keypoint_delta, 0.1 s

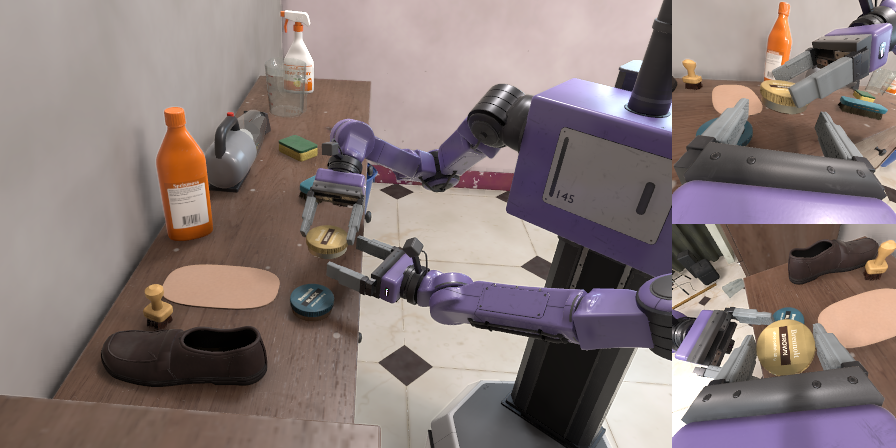R 2 553 836, -21 57 -79, -97 0 26, 78. L 42 588 808, -84 0 54, 54 0 84, 94. Camera 665, 2 54 84, 100 -3 0

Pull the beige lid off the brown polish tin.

R500500501490500502509500497 L469500521499501499499501499
